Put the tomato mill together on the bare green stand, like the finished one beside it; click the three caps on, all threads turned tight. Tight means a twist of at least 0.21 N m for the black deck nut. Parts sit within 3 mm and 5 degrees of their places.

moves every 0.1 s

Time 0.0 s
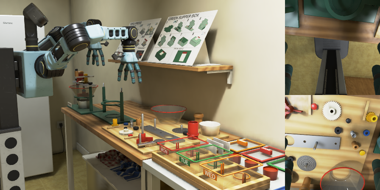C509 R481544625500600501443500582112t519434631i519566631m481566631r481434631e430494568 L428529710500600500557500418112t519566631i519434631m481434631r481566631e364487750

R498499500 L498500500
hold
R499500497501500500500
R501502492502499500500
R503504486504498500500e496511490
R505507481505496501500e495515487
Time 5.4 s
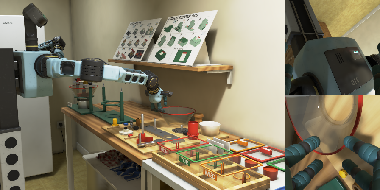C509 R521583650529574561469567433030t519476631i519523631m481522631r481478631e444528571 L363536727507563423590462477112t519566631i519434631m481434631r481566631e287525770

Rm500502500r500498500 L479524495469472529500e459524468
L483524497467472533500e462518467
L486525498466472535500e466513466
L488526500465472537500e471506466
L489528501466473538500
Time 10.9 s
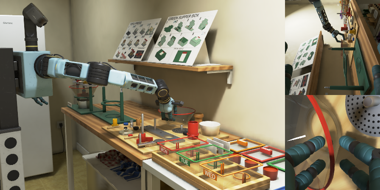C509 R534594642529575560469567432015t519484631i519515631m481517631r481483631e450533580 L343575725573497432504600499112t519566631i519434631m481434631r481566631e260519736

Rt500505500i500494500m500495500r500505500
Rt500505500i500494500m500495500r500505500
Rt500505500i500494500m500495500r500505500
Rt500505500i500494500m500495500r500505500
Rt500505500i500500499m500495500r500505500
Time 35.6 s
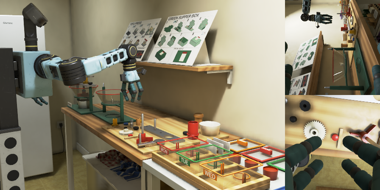C509 R487565609509599505562499421026t518479631i519521631m481521631r481479631e428528557 L343575725573497432504600499112t519566631i519434631m481434631r481566631e260519736

R519511436495491506500
R519511438495491506500
R516509447496492505500
R512507459497494504500
R507504476
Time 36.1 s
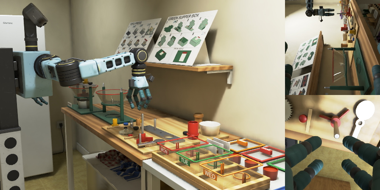C509 R494569586500600502570501429026t518479631i519521631m481521631r481479631e425529555 L343574724573497432504600499112t519566631i519434631m481434631r481566631e260519736

hold
hold
hold
hold
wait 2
R499500501
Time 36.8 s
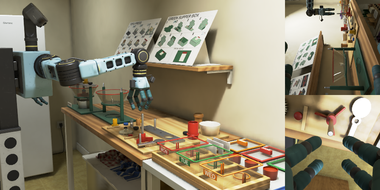C509 R494569585500600500571500429026t518479631i519521631m481521631r481479631e425529555 L343574724573497432504600499112t519566631i519434631m481434631r481566631e260519736

hold
hold
R500499501
hold
hold
R498508501
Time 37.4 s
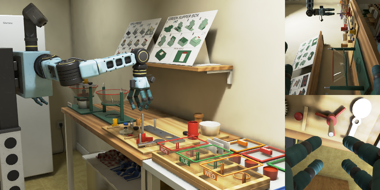C509 R494569585500600500571500429026t518479631i519521631m481521631r481479631e425529555 L343574725573497432504600499112t519566631i519434631m481434631r481566631e260519736

R497516501499500500500
R497521501
R498520501e498504500
R499518501e497506499
R499516501e498504499
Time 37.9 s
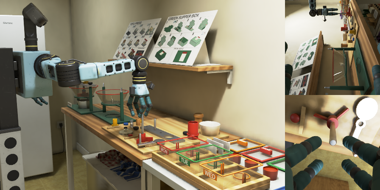C509 R494578585500600499571500429026t518479631i519521631m481521631r481479631e424530555 L343574724573497432504600499112t519566631i519434631m481434631r481566631e260519736

R499511500
hold
hold
Rt500506500i500496501m500495500r500505500
hold
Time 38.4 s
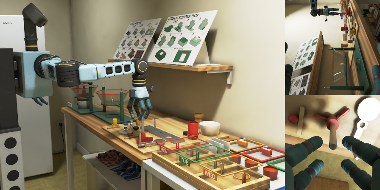C509 R494580585500600500571500429022t518482631i519519631m481519631r481481631e424530554 L343574725573497432504600499112t519566631i519434631m481434631r481566631e260519736

Rt500506500i500496500m500495500r500505500
Rt500506500i500495500m500495500r500505500
Rt500506500i500494500m500495500r500505500
Rt500506500m500495500r500505500
Rt500506500i500495500m500495500r500505500
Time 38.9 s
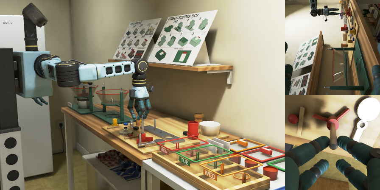C509 R494580585500600500571500429007t518490632i519513632m481512631r481488631e424530554 L343574725573497432504600499112t519566631i519434631m481434631r481566631e260519736

Rt500501500i500499500m500495500r500505500
Rm500495500r500505500
R500500500m500495500r500505500
Rt500503499i500497499m500499500r500501500
Rt500515493i500479490m500482490r500518490
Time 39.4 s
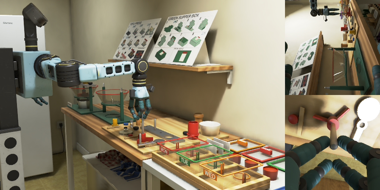C509 R494580585500600500571500429006t518490632i519513632m481507631r481493631e424530554 L343574724573497432504600499112t519566631i519434631m481434631r481566631e260519736

Rt500526484i500463475m500467475r500533475
Rt500532477i500455462m500459462r500541463
Rm500461463r500539464
Rt500530479m500461464
hold
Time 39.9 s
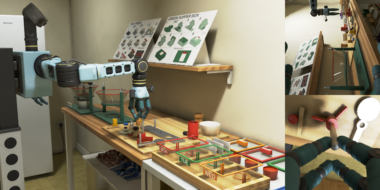C509 R494580585500600500571500429002t518493630i519512631m481504630r481495630e424530554 L343574724573497432504600499112t519566631i519434631m481434631r481566631e260519736

hold
R499490500
R499479502
R496467508500502500500
R492462516500504500500
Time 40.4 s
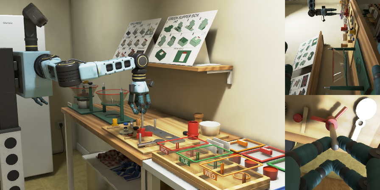C509 R493572587500600500570500428002t518493630i519512631m481504630r481495630e424530555 L343574724573497432504600499112t519566631i519434631m481434631r481566631e260519736

R485466531500508500500
R479473545500511500500
R475479555500513500500
R473481557500513500500
R472481558500514501500
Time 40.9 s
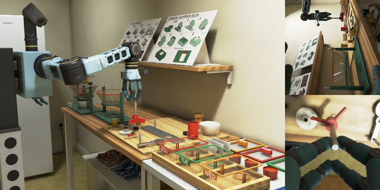C509 R484561607501600499557499418002t518493630i519512631m481504630r481495630e428528557 L343575725573497432504600499112t519566631i519434631m481434631r481566631e260519736

R472481558501514501500
R473482558501514501500t501529480i500455462
R473482558501514500500
R473482558501514500500
R472481558501514500500e527482530
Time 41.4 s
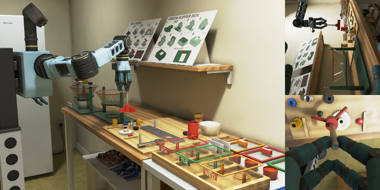C509 R472553631501600499539499408002t519493630i519512631m481504630r481495630e439523565 L343575725573497432504600499112t519566631i519434631m481434631r481566631e260519736

R472481558501514501500e527479533
R472481558501514501500e526476538
R473481558501514500500
R473481558501514500500
R473481558501514500500
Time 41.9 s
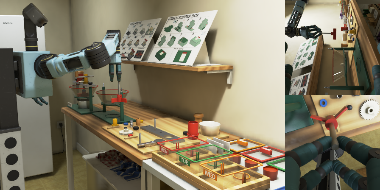C509 R460545656501600499519499402002t519493630i519512631m481504630r481495630e450513582 L343575725573497432504600499112t519566631i519434631m481434631r481566631e260519736

R472481558501514501500
R473482558501514500500
R474483559501514500500e507475556
R476486561501514500500e503476558
R480490562501515500500e499479559
